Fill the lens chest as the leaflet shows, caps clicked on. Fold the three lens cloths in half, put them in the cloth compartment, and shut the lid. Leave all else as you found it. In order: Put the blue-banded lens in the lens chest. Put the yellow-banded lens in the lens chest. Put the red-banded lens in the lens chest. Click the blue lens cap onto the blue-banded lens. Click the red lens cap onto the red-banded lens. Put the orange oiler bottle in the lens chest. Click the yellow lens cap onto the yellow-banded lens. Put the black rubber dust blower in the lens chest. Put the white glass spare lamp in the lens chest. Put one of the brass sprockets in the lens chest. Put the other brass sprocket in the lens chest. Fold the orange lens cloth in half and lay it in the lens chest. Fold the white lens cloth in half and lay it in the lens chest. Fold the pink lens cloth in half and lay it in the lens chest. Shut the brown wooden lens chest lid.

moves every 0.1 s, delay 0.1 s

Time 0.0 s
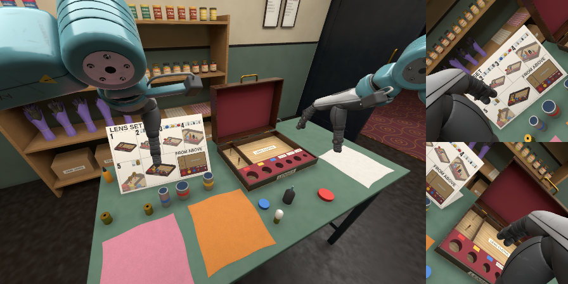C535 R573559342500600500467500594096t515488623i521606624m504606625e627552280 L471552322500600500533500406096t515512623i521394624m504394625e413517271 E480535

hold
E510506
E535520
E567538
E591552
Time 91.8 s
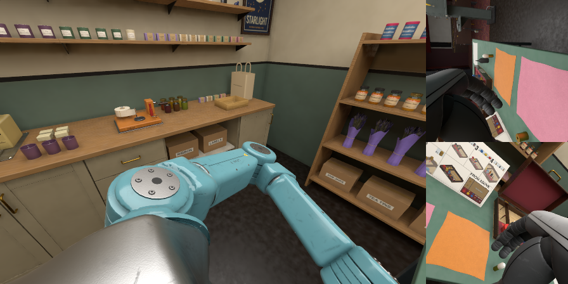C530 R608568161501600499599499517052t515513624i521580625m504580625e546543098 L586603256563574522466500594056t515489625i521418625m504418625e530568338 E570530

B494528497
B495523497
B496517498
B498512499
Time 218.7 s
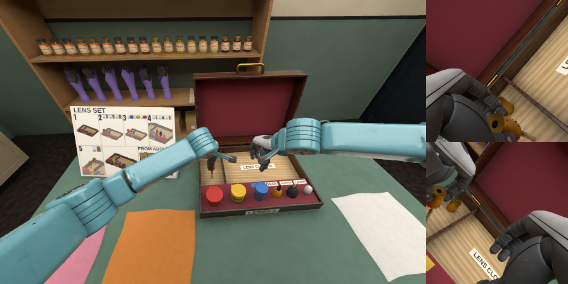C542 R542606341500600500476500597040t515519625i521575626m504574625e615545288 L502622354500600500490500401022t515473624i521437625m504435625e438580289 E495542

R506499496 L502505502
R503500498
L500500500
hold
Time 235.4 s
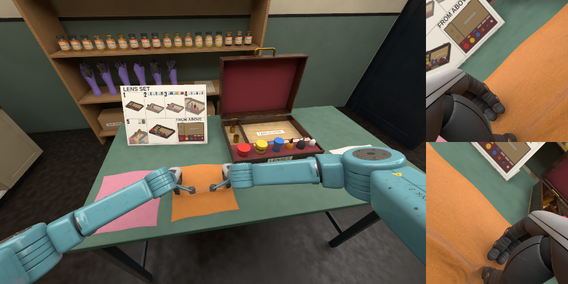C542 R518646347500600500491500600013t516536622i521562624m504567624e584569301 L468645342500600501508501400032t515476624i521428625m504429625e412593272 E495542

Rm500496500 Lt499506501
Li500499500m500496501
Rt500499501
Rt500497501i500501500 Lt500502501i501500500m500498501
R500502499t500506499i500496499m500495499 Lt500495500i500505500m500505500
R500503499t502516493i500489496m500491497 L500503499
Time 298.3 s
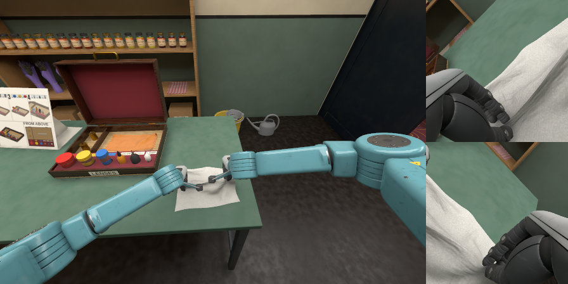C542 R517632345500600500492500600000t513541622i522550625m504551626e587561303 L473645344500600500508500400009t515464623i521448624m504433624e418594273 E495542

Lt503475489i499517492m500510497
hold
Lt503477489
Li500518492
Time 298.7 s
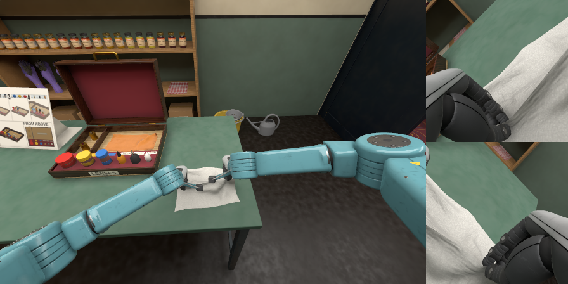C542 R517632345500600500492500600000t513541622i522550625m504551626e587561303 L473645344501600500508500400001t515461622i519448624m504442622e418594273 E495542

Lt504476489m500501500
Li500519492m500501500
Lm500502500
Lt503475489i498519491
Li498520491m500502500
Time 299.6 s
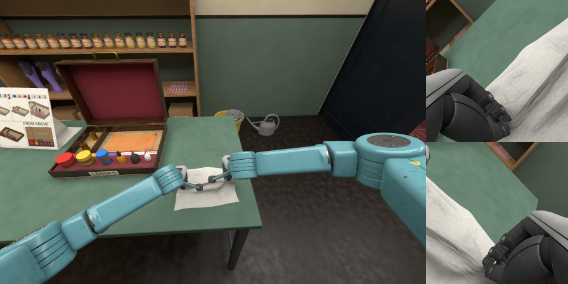C542 R517632345500600500492500600000t513541622i522550625m504551626e587561303 L473645344501600500508500400000t514459623i522449625m504444622e418594273 E495542

Lt505474488
hold
Rt504524489 Lm500503499
hold
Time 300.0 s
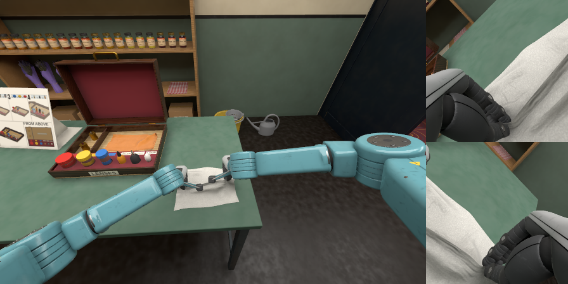C542 R517632345500600500492500600000t514541622i522550625m508552626e587561303 L473645344501600500508500400000t513459623i521449626m505445622e418594273 E495542

hold
Lt505473488i497522490
hold
Li497522489m500504498
L499501500t505472487i496522489m500505498
L498499499
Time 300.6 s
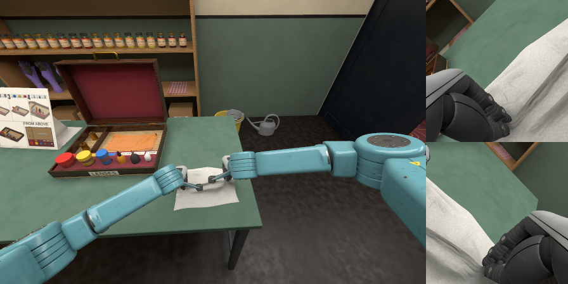C542 R517632345500600500492500600000t514541622i522550625m508552627e587561303 L473645344501600500508500400000t513459623i522450626m505444623e418594273 E495542

L498497499
L498494499
L498491499
L497488499
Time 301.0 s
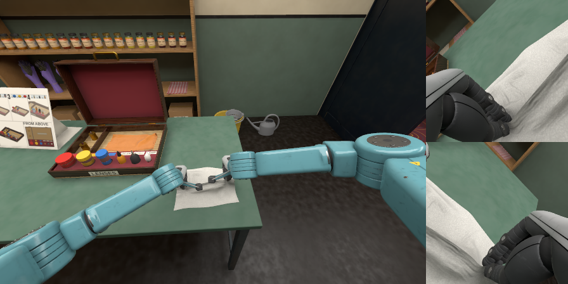C542 R517632345500600500492500600000t514541622i522550625m508552627e587561303 L473644343501600499508499400000t513458623i522449626m504444623e417594273 E495542

L497487499
L497487498
L496488497
L496488497
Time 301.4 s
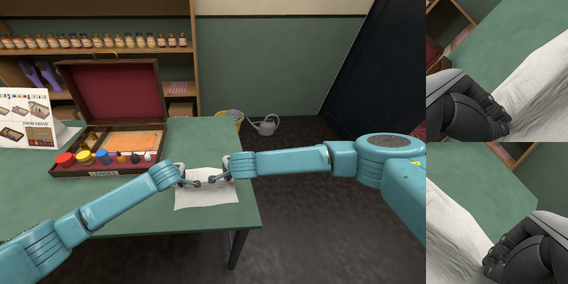C542 R517632345500600500492500600000t514541622i522550625m508552627e587561303 L472639343501600499508499400000t513458623i522449626m504445623e415593273 E495542

L496489497500501501500
L496491498
L496493498
L497495498
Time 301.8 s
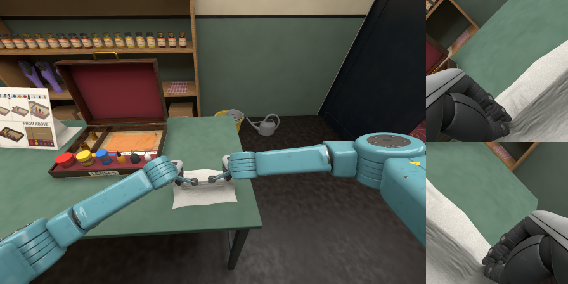C542 R517632345500600500492500600000t514541622i522550625m508552627e587561303 L471634341500600500507500400000t513458623i522449626m504445623e413591273 E495542

L497497499
hold
hold
hold
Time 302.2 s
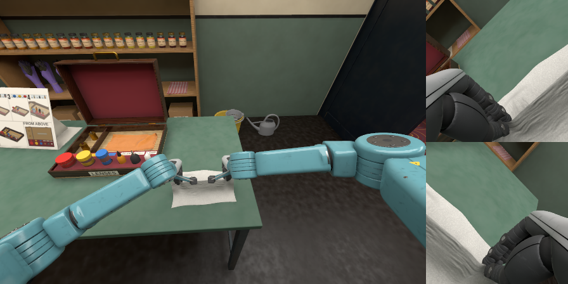C542 R517632344500600500492500600000t514541622i522550625m508552627e587561303 L470632341500600499507499400000t513458623i522449626m504445623e412591273 E495542

hold
R502499500 L498499500
R502497500 L498496500
R502492501 L498492500
R502489501 L498489500
R502484500 L498485501
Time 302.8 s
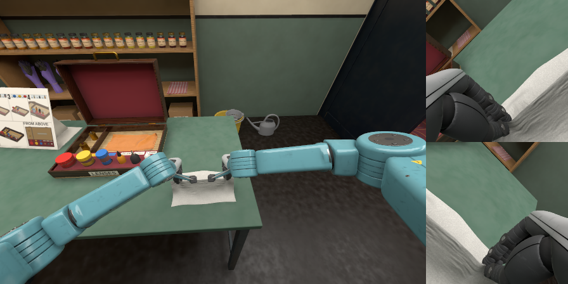C542 R517630345500600500492500600000t514541622i522550625m508552627e587560303 L470630341500600499507499400000t513458623i522449626m504445623e412591274 E495542

R502481500 L498481501e496491506
R502477501 L498477500
R502475501 L497476500500499500500
R502475500 L497475500
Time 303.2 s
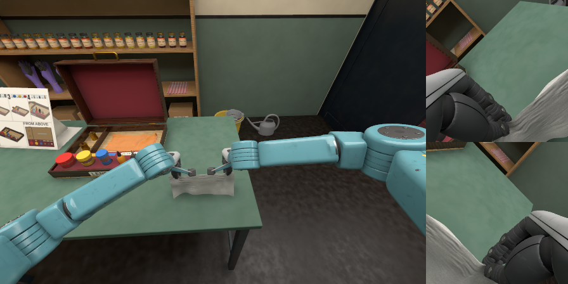C542 R517621345500600500492500600000t514541622i522550625m508552627e588556303 L470622341500600500507500400000t513458623i522449626m504445623e411588276 E495542

R502475500 L497474500
R502474501 L498474500
R502474501 L498475500
R503474501 L498475501
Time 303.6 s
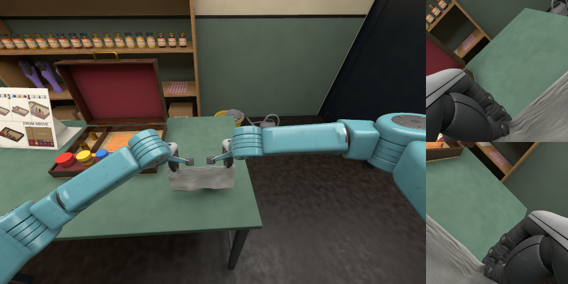C542 R516611345500600500492500600000t514541622i522550625m508552627e590550304 L469611341501600500508500400000t513458623i522449626m504445623e411584279 E495542

R502475500 L497475500500500501500
R502475500 L497474500
R502475501 L497474500
R503475501 L497476501e499487508
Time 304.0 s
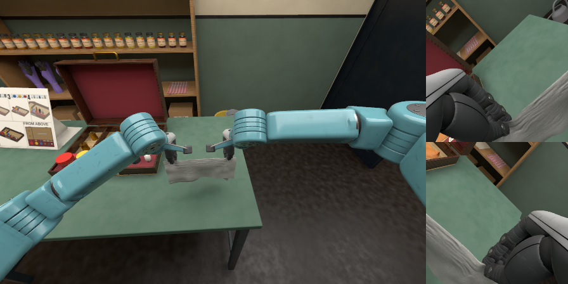C542 R516599345500600500492500600000t514541622i522550625m508552627e590544304 L469599341500600500508500400000t514458623i522449626m504445623e412579283 E495542

R503478501 L498478501e499487508
R502482500 L497482500
R502486500 L497486500
R503490500 L498491500
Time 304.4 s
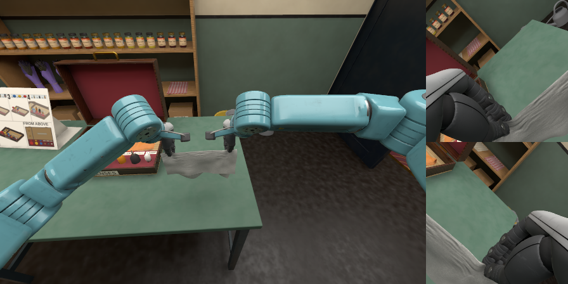C542 R516592344500600500492500600000t514541622i523550625m508552627e590540304 L469592341500600500508500400000t514458623i523448626m504445623e412575285 E495542

R503494501 L498494500
hold
hold
hold
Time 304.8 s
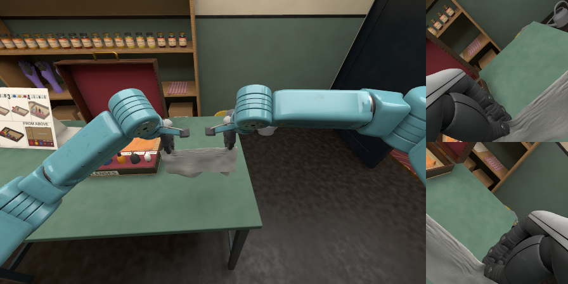C542 R516590345500600500492500600000t514541622i523550625m508552627e591539304 L469589341500600500508500400000t514458623i523448626m504445623e412574286 E495542

hold
hold
hold
hold
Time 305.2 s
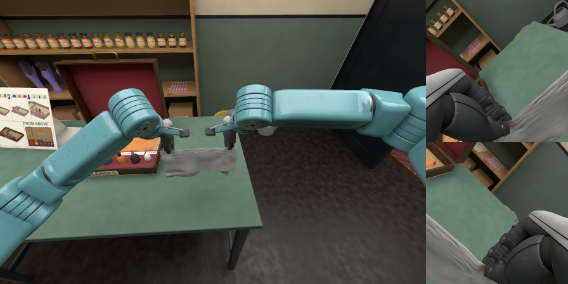C542 R516590345500600500492500600000t514541622i523550625m508552627e591539304 L469589341500600500508500400000t514458623i523448626m504445623e412574286 E495542

hold
hold
R502495500500501499500 L499496501
R501490500 L499491501
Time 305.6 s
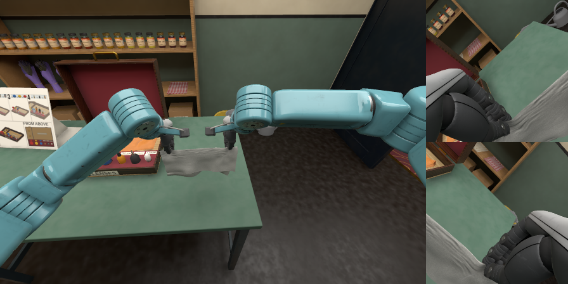C542 R516589344500600500493500600000t514541622i523550625m508552627e590538304 L469589341500600500508500400000t514458623i523448626m504445623e413574286 E495542

R501488501 L500488501
R501489500 L500489501
R501492500 L500493501
L499497500
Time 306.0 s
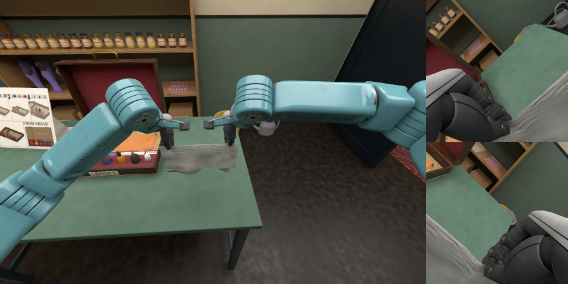C542 R516585344500600500493500600000t514541622i522550625m508552627e590536304 L469585341500600500508500400000t514458623i522448626m504445623e413572288 E495542

hold
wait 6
B500501500
B503505500
B507513499
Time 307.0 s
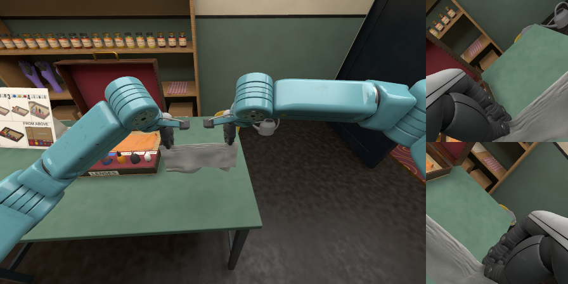C542 R516584345500600500493500600000t514541622i522550625m508552627e589536305 L469584341500600500508500400000t514458623i522448626m504445623e413571289 E495542

B512521499
B517529499
B521536499
B523542498
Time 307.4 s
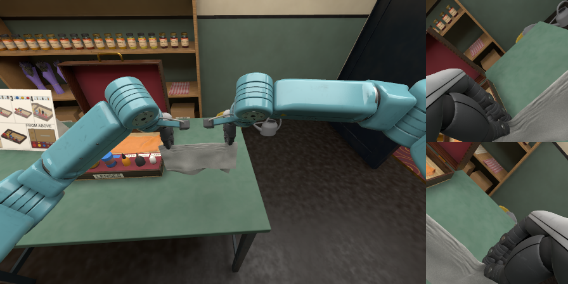C542 R516584345500600500493500600000t514541622i522550625m508552627e587536305 L469584341500600500508500400000t514458623i522448626m504445623e411571289 E495542

B526547498
B529552498
B531555498
B533557497
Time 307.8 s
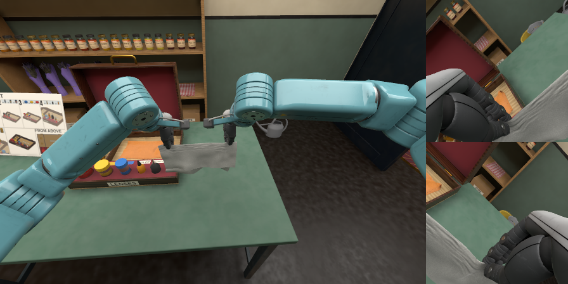C542 R516584345500600500493500600000t514541622i523550625m508552627e586536306 L469584341500600500508500400000t514458623i522448626m504445623e410571290 E495542

B534559497
B533559498
B532558498
B532556498
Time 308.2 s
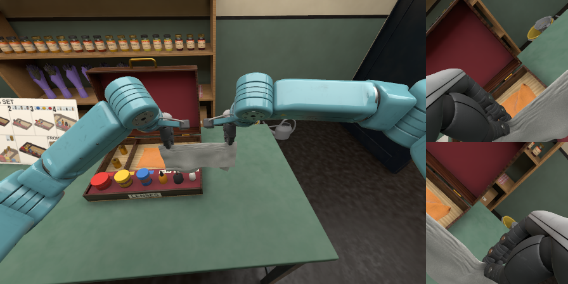C542 R516584344500600500493500600000t514541622i523550625m508552627e590536304 L469584341500600500508500400000t514458623i522448626m504445623e414571288 E495542

B530553498
B528549498
B525544498
B521538498
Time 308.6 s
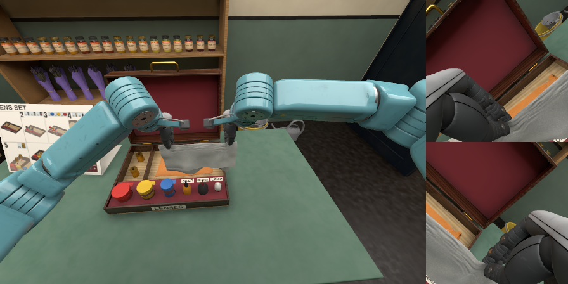C542 R516584344501600500493500600000t514541622i523550625m508552627e590536304 L469585341500600500508500400000t514458623i522448626m504445623e414571288 E495542

B517531498
B514524499
R503500500 B510517500
B505509500
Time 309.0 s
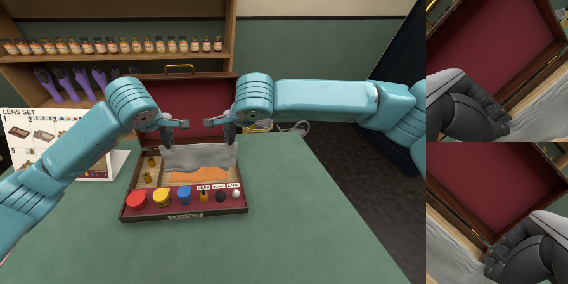C542 R516584344501600500493500600000t514541622i523550625m508552627e590536304 L469584341500600500508500400000t514458623i522448626m504445623e414571288 E495542

hold
hold
hold
hold
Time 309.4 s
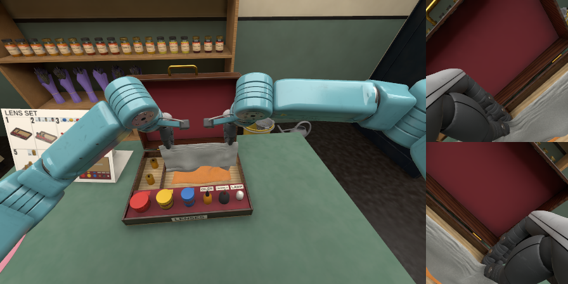C542 R516584345500600500493500600000t514541622i523550625m508552627e589536304 L469584341500600500508500400000t514458623i522448626m504445623e413571288 E495542

hold
hold
hold
R500500500 L500500500
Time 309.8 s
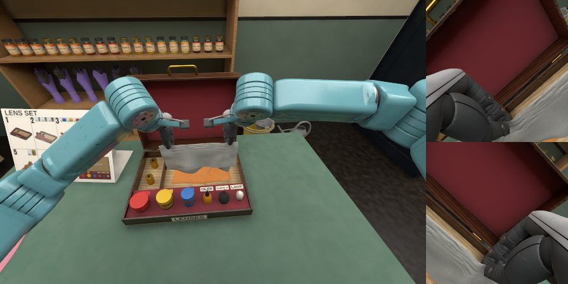C542 R516584345500600500493500600000t514541622i523550625m508552627e590536304 L469584341500600500508500400000t514458623i522448626m504445623e414571288 E495542

hold
hold
hold
hold
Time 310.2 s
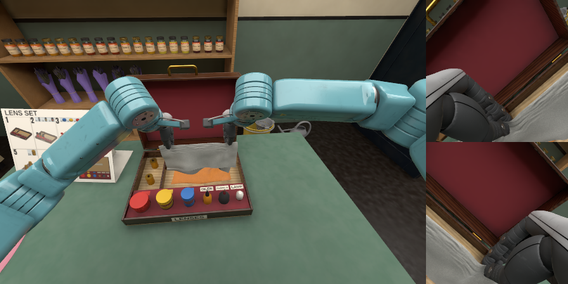C542 R516584345500600500493500600000t514541622i522550625m508552627e590536304 L469584341500600500508500400000t514458623i522448626m504445623e414571288 E495542

hold
hold
hold
hold
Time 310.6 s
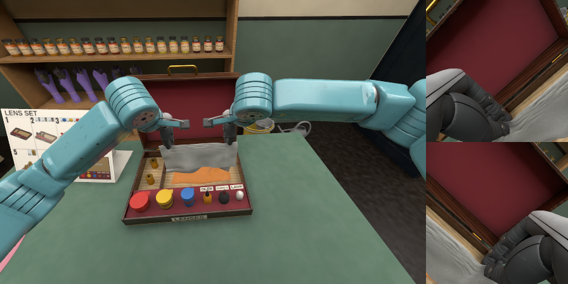C542 R516584345500600500493500600000t514541622i522550625m508552627e590536304 L469584341500600500508500400000t514458623i522448626m504445623e414571288 E495542

hold
hold
hold
hold
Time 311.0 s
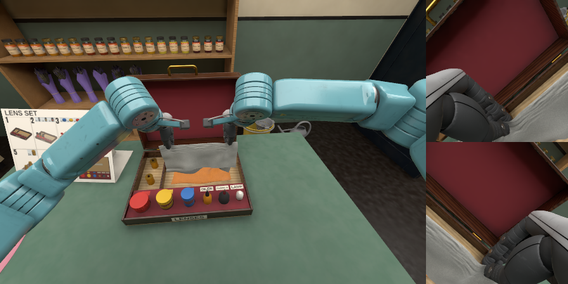C542 R516584345500600500493500600000t514541622i522550625m508552627e590536304 L469584341500600500508500400000t514458623i522448626m504445623e414571288 E495542

hold
hold
hold
hold
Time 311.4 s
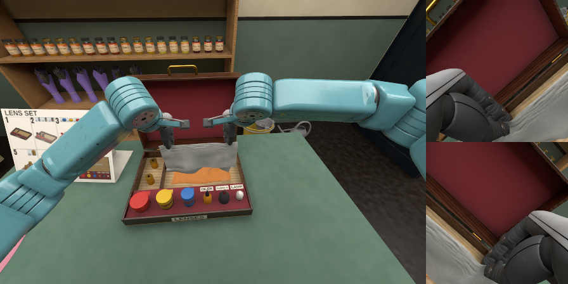C542 R516584345500600500493500600000t514541622i522550625m508552627e590536304 L469584341500600500508500400000t514458623i522448626m504445623e414571288 E495542

R501501501 L500501501
R501503501 L500503502
R500506502 L500506503
R500508504 L499509504
R499511506 L499511505
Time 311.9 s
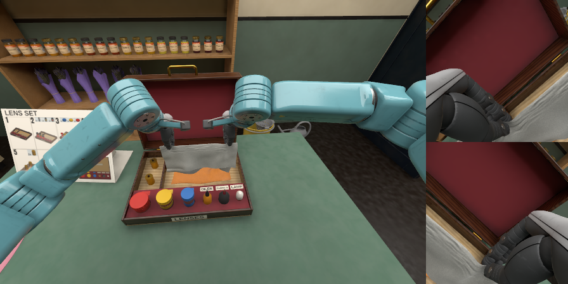C542 R516586345501600500493500600000t514541622i522550625m508552627e589536304 L469586342500600500508500400000t514458623i522448626m504445623e414572288 E495542

R499514507 L500514507
R499516508 L500516508
R499517508 L500518509
R499517508 L499518509
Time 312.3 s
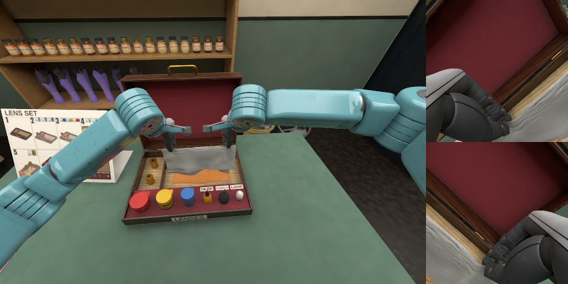C542 R515593349501600500493500600000t514541622i522550625m508552627e588540305 L469593345500600500508500400000t514458623i522449626m504445623e414575287 E495542

R499518508 L499518508
R499518508 L500517508
R499518507 L500518508
R499518507 L499518507
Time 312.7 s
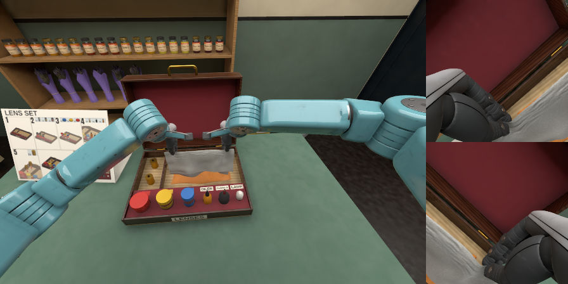C542 R515599352501600500493500600000t514541622i522550625m508552627e587543305 L469599348500600500508500400000t513457623i522449626m504445623e414577286 E495542

R499518507 L499518506
R500518506 L499518506
R500518505 L500519504
R500519503 L500519503
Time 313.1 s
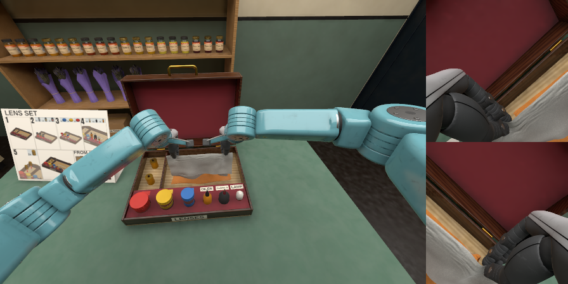C542 R514608354501600500493500600000t514541622i522550625m508552627e585548306 L469608351500600500508500400000t513457623i522449626m504445623e415580284 E495542

R500519502 L500518502
R500518501 L500517501
R500516500 L500516500
R500513500500499501500 L500513500
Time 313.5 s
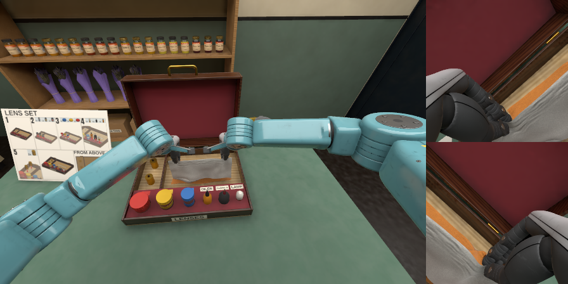C542 R514615355501600500493500600000t514541622i522550625m508552627e584552306 L469615352500600500508500400000t513457623i522449626m504445623e415583282 E495542

R500510500 L500511500
R501507500 L500507501
R500504500 L500504500t505474487
L500502500
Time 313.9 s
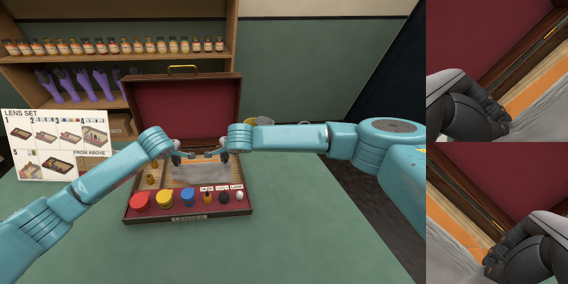C542 R514619355500600500492500600000t514541622i522550625m508552627e584554305 L469618352500600500508500400000t513457623i522449626m504445623e415584281 E495542

R500501500
hold
R500500500
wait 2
R500500501 L499500501
R500501502 L499501502e498497501
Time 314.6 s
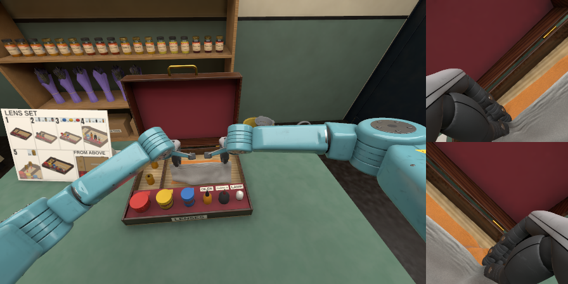C542 R514619355500600500492500600000t514541622i522550625m508552627e584554305 L469619352500600500508500400000t513457623i522449626m504445623e415585281 E495542

R500503504 L499502505
R500505506 L499503507
R500506509 L499505510
R499508511501501499500 L499506512
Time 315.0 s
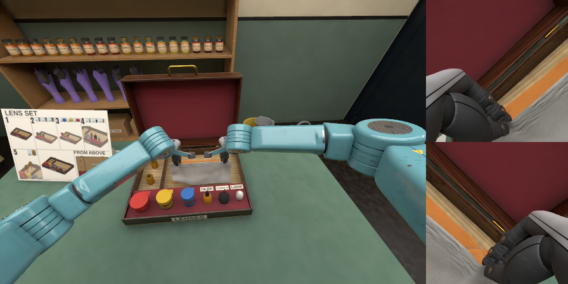C542 R514620357500600500492500600000t514541622i522550625m508552627e583555305 L469620354500600500508500400000t513457623i522449626m504445623e416584282 E495542

R499509512 L499508514501501500500
R499510513 L498509515
R499511514 L498510515
R499512513 L499511514
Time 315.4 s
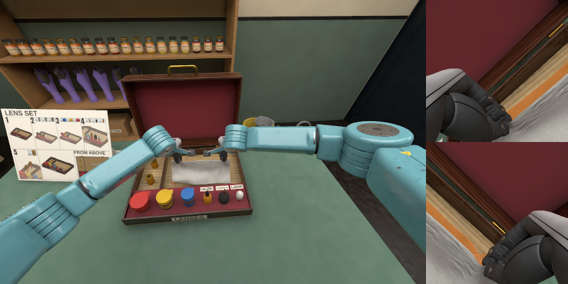C542 R514625363501600500493500600000t514541622i522550625m508552627e579557306 L468624361500600500507500400000t513457623i522449626m504445623e419583283 E495542

R499512512 L499511513
R499511511 L499511512
R500509509 L499509510
R500507507 L499507508
